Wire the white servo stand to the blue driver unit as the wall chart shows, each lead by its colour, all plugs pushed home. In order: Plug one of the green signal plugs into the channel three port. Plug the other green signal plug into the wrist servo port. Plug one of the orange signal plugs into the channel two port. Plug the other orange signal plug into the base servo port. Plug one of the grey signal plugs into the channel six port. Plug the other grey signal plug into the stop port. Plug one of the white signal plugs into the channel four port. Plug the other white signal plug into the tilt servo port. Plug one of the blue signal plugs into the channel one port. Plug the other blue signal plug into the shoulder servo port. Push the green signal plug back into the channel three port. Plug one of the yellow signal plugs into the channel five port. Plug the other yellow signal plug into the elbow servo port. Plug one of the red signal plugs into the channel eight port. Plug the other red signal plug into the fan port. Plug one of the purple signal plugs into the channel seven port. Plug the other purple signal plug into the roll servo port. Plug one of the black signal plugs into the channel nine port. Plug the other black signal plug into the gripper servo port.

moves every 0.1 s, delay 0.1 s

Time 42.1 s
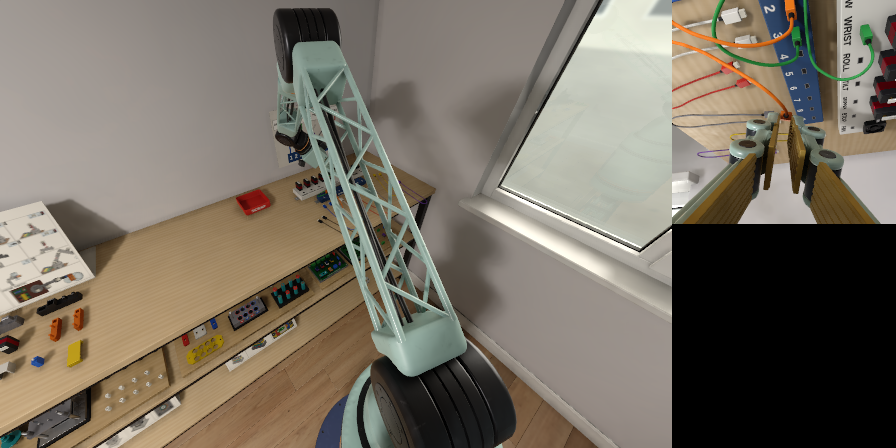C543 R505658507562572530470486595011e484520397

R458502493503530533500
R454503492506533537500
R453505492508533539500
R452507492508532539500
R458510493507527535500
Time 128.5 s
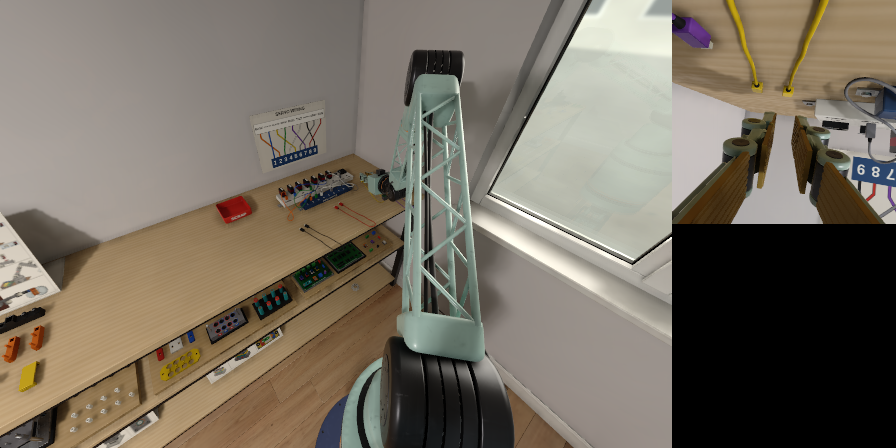C543 R540677532470534589405500468020e558538413

R498504505
R497509509500501500500
R497515509
R498515506
R499512503
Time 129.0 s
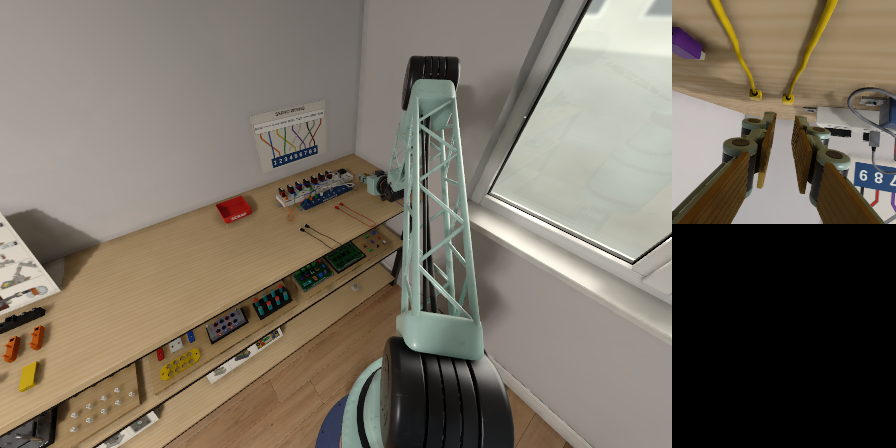C543 R539680534471534589405500469020e557542415

R499508501500501500500
R500504500
hold
hold
hold
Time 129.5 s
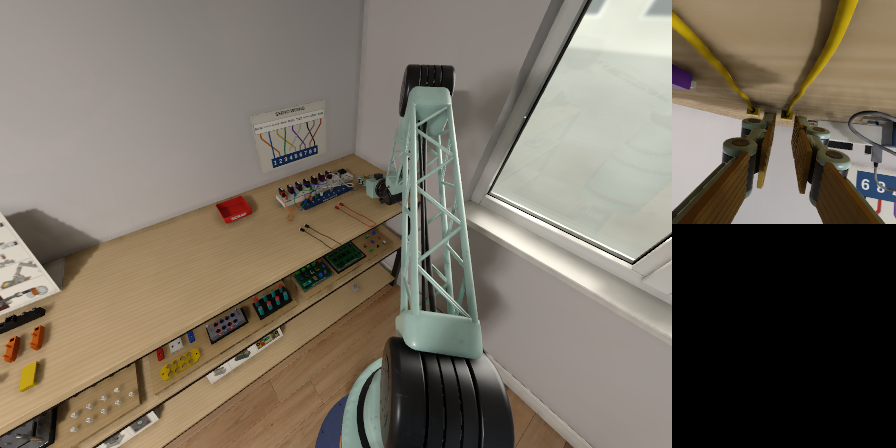C543 R539684535471534590405500470020e556546417

R500500500500500500480
hold
hold
hold
hold
hold
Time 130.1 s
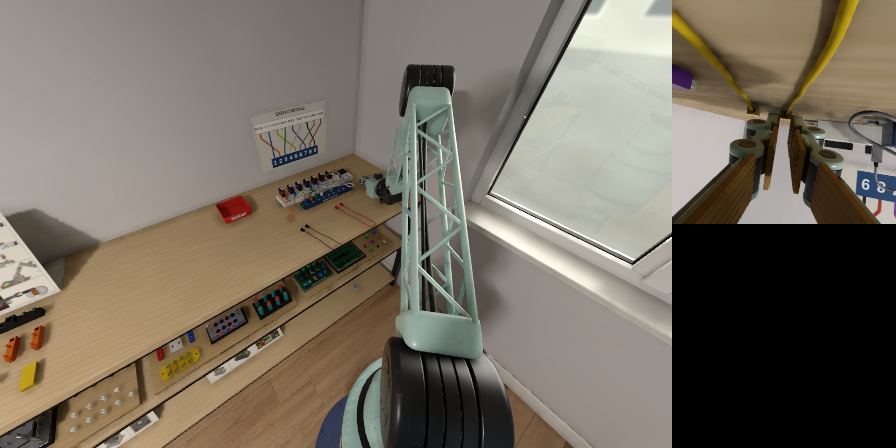C543 R539684535471534590405500470011e556546417

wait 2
R500492500
R499482499499499500500
R497467498496497501500
R494458497492494502500
R489463495489490502500
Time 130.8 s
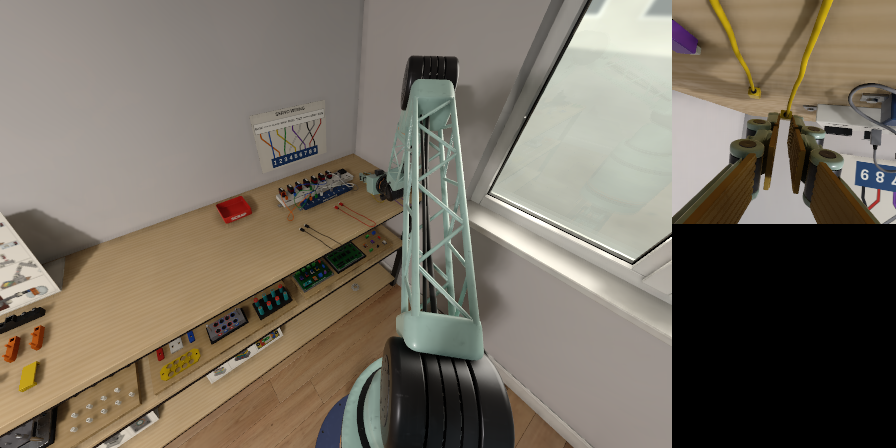C543 R538677535470535589405499469011e556539414

R486475493487488501500
R486483493486488500500
R485485491486488499500
R482487489486488497500
R480489489487489496500
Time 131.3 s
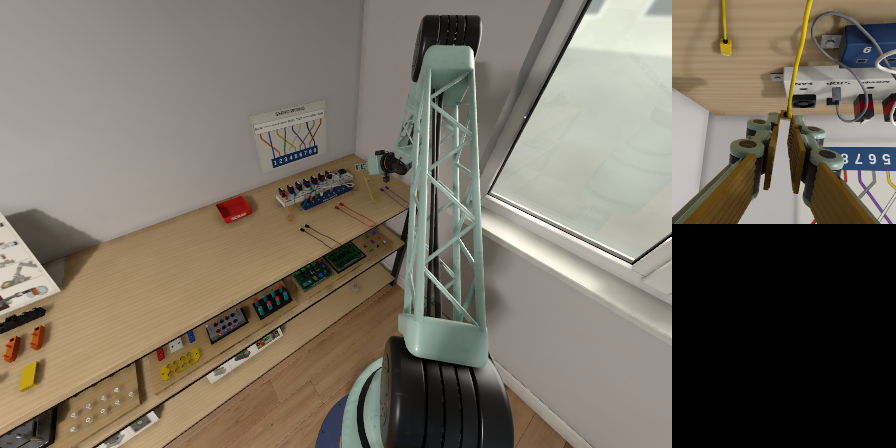C543 R531663531455552573412489454011e557522405

R477490487488489495500
R472491485489487494500
R467493483489486493500
R467495483489486492500
R470498484488487492500
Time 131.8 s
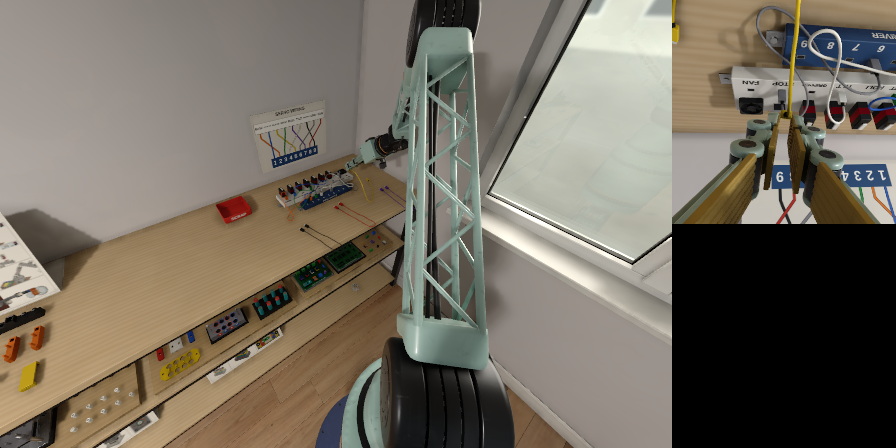C543 R517658524448569550423486438011e550514401

R472500486487487493500
R473503486486488492500
R477504487485491490500
R479504489485493487500
R480506489484494485500
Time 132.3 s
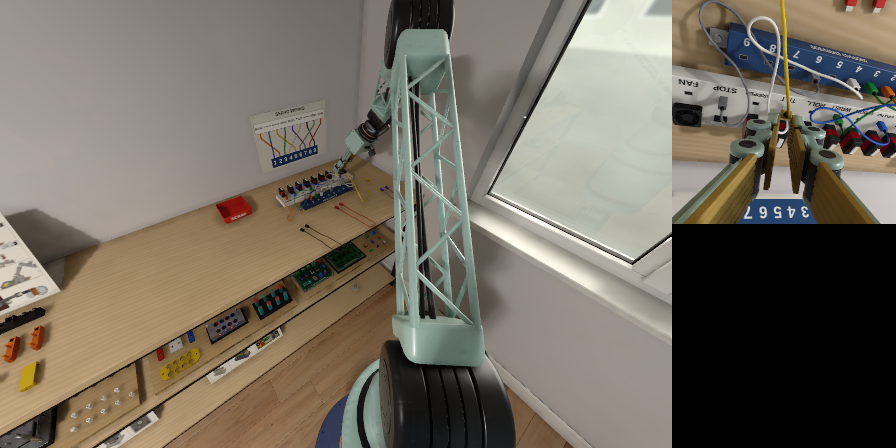C543 R502658516451585521434481427011e539516403

R479507489483497482500
R480508489482500477500
R480509490482501474500
R482511491484503473500
R485513492487506473500
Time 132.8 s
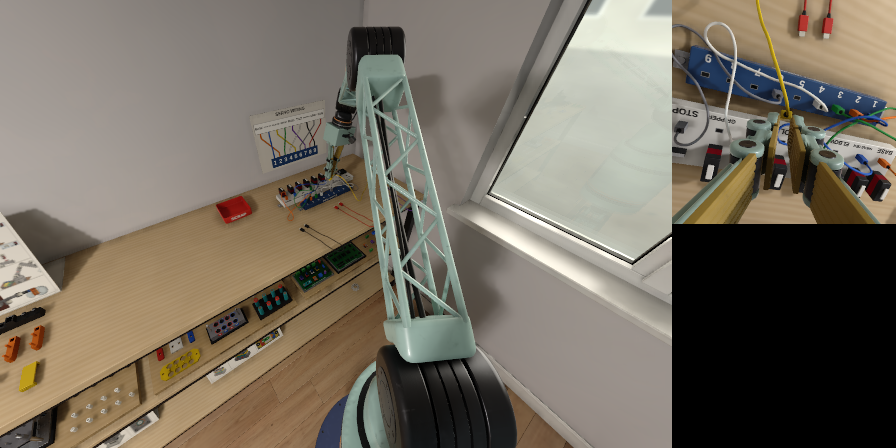C543 R492660511477597494432480430011e518530411

R487515492490507473500
R489522494492505478500
R492528495495503484500
R497526498497502492500
R499517499499501497500
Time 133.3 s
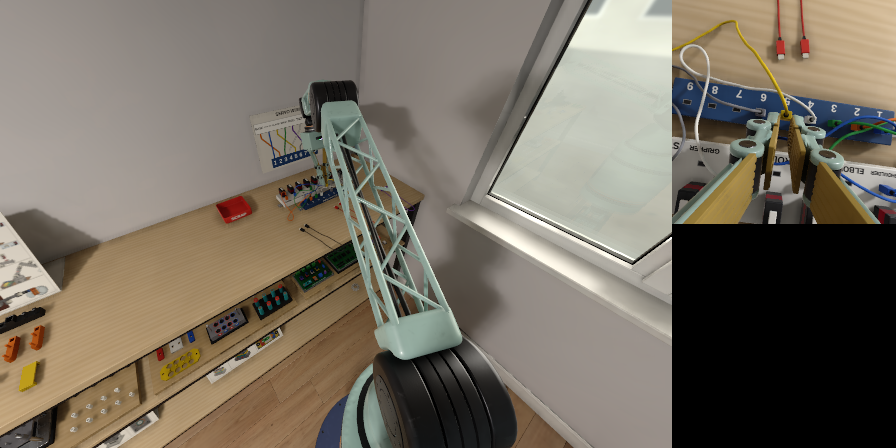C543 R485670507518595474420499440011e496557418

R501508500
hold
hold
hold
hold
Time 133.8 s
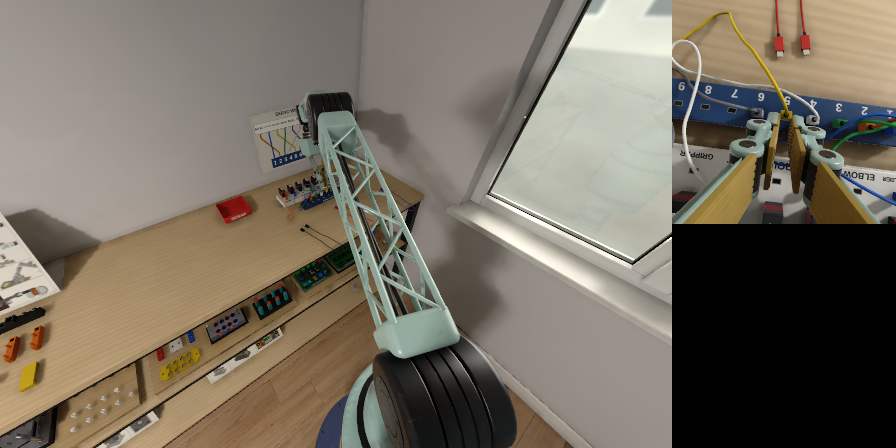C543 R485674507520594473419500441011e495562419

hold
hold
hold
hold
hold
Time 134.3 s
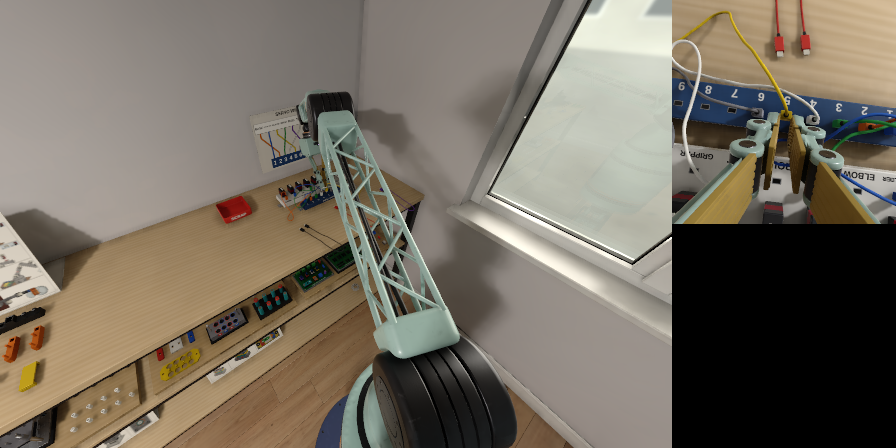C543 R485674507520594473419500441011e495562419

R500502500
R500505500
R500505500
R500504500
R500503500
R500504500
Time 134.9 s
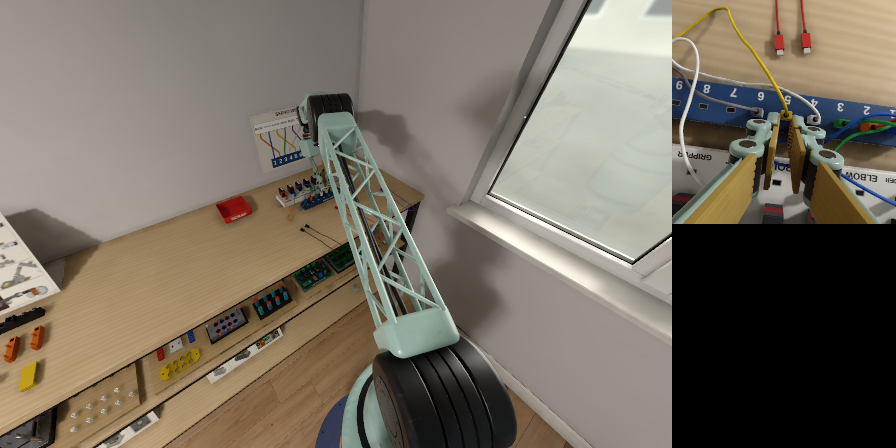C543 R485676507520594473419500441011e495563420

R500505500
R500507500
R500510500
R500511500
hold
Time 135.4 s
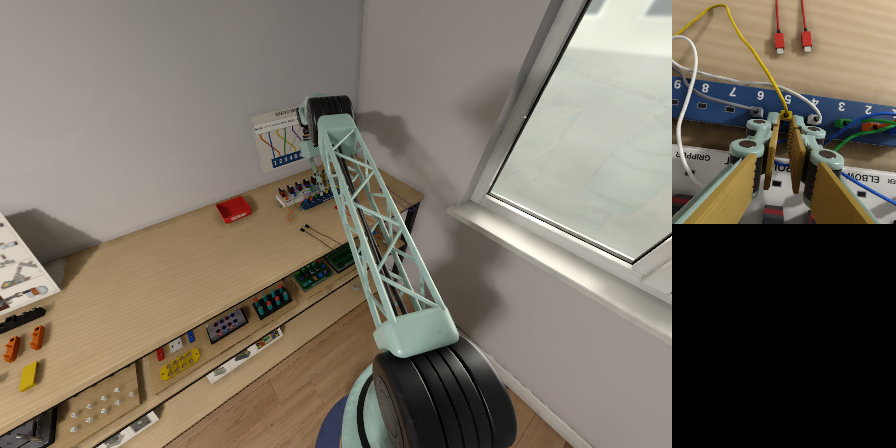C543 R485677507520594473419500441011e495564420

hold
hold
R500504500
R500502500501500500510
R500501500501500500509
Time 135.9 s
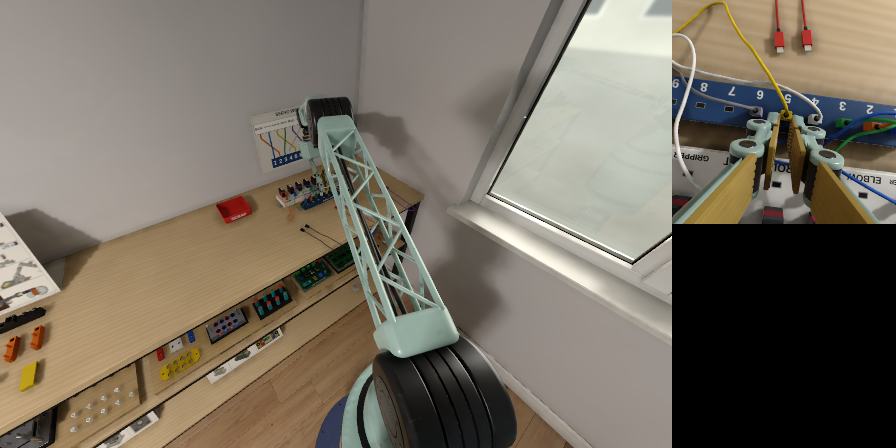C543 R484678507521594473419500441011e495565420

hold
R500501500500500501500
R500499500
R499493502
R497485505
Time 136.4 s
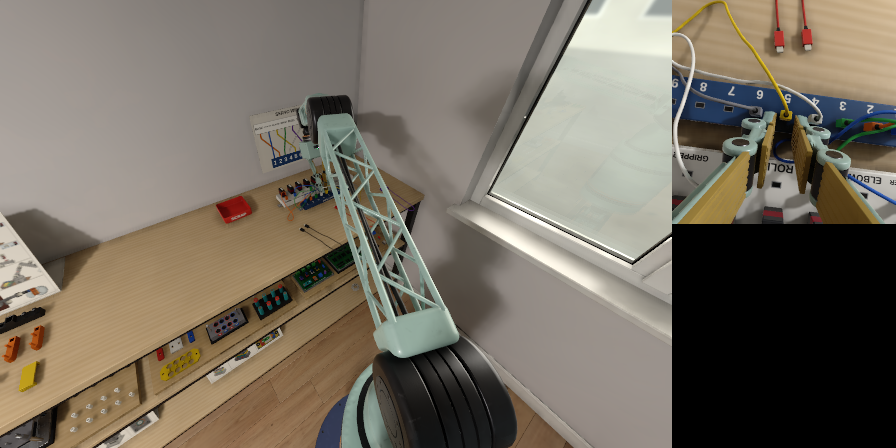C543 R484678507520594473419501441020e495564420

R494470509500498499500
R493458512499494497500
R499457513497483493500
R507464512493472488500
R514477509489465484500
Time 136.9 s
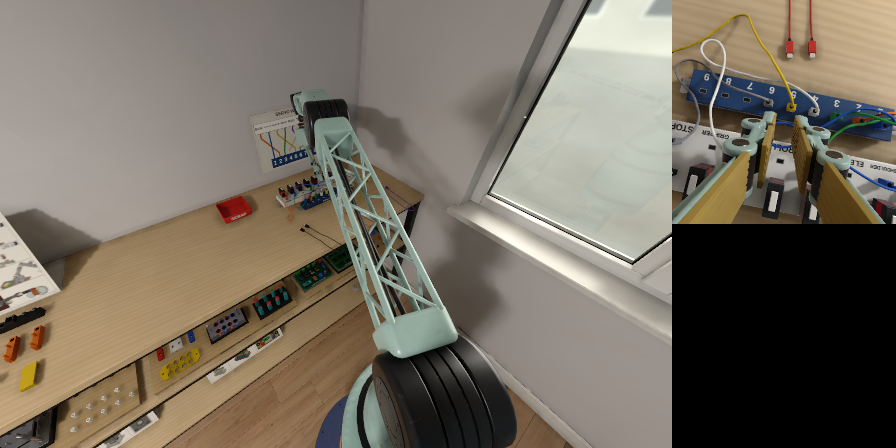C543 R483661512527593475427503432020e491568420

R520488506486461481500
R523494503484460480500
R523495503481460479500
R522498505479460479500
R522499505476460480500
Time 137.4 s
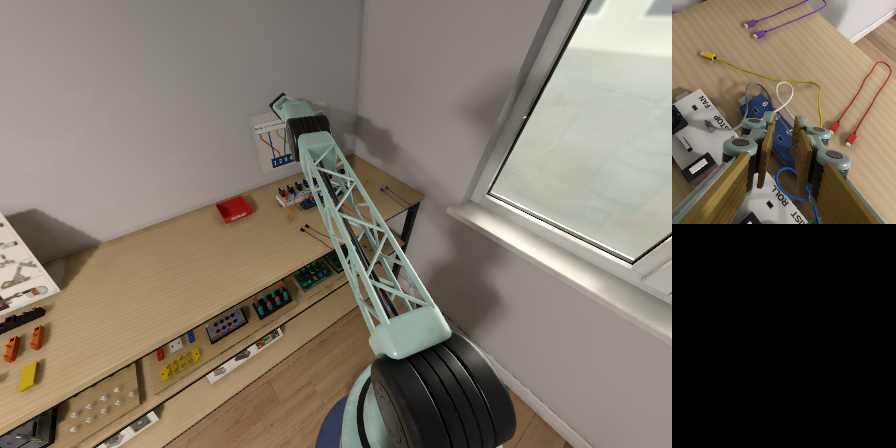C543 R493653516564575485487492401020e478576418

R522496504474461480500
R521498505472462480500
R520499505471464480500
R520499504470465480540
R520500504469467480540
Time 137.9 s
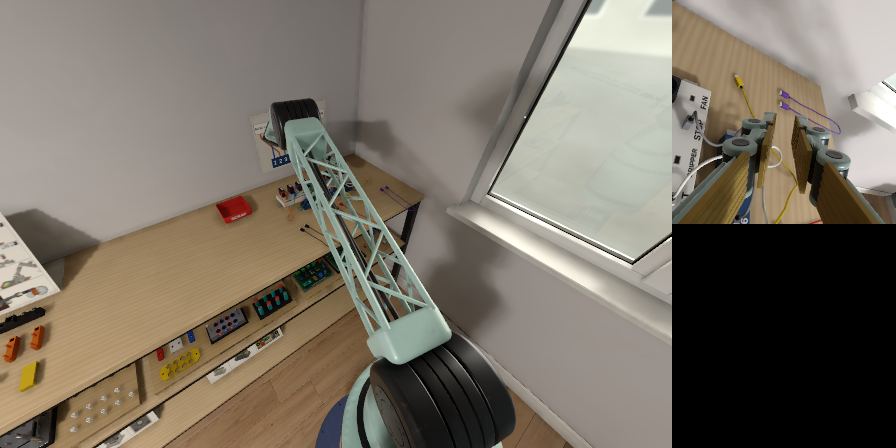C543 R504653518587549507536446424020e472563412

R520499504468468479540
R519501505468469478540
R519501504467470477540
R520503504467471476529
R521503504467472476500
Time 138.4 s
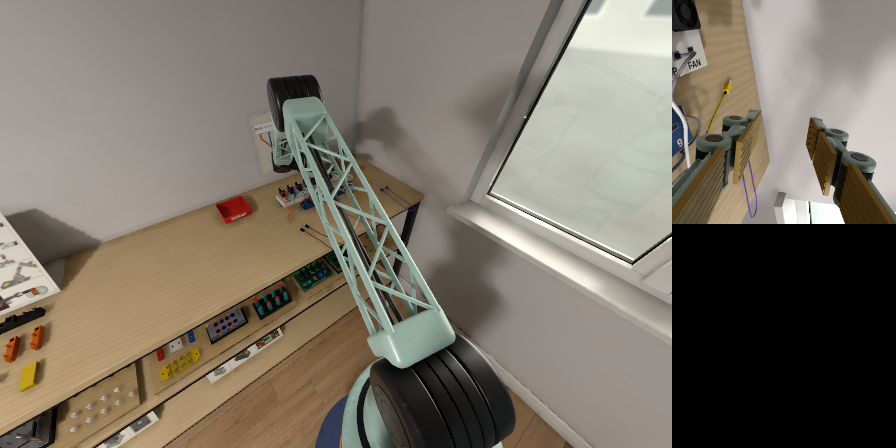C543 R516653521587525542527404500060e474549408

R520504504468473475500
R519505503469473474500
R520507504471473474500
R521508504471473473500
R521510505472472472500
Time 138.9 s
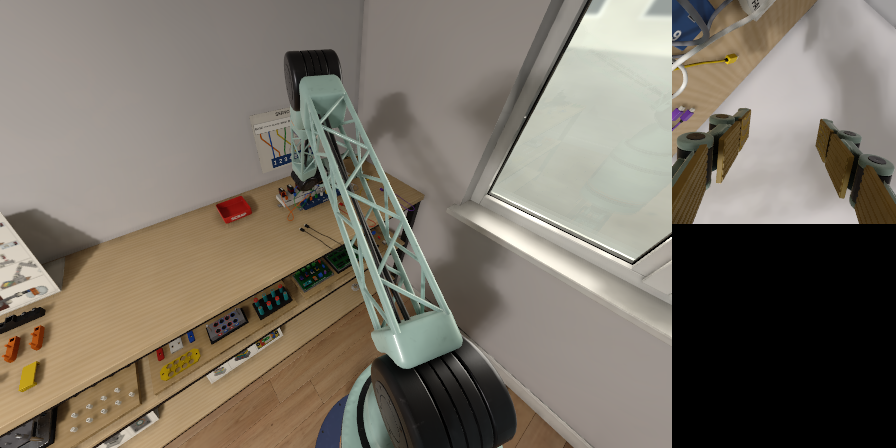C543 R525655522570519569472419551075e487536407

R521512505473471471500
R521515506475471472500
R521517506478472474500
R518523507483476480500
R513527509489484488500
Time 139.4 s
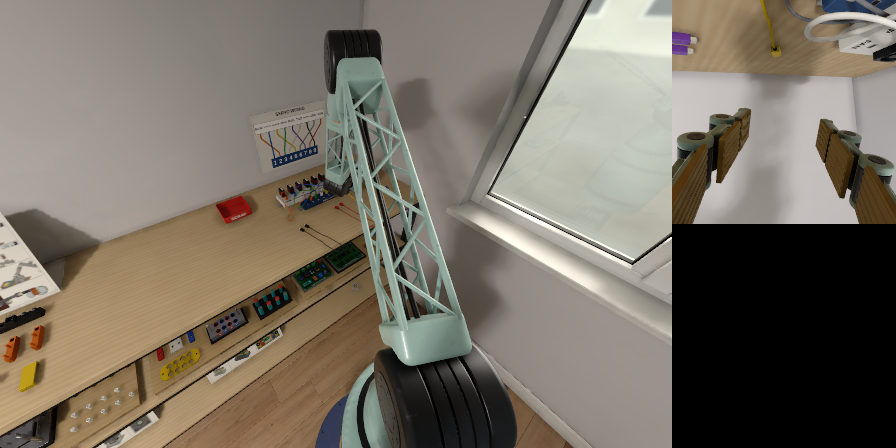C543 R536661525542527586415479549075e510528409

R507525509494492495500
R504518506
R502508503500499501500
R500503502
hold
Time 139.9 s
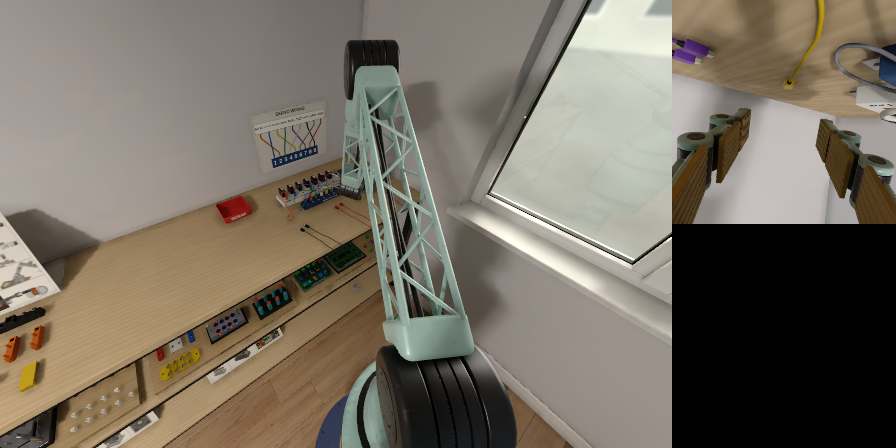C543 R541673529530534589405500532075e519534413

hold
R501501501500500500460
R502504505500500500460
R503508511500501500460
R505513517500502500460
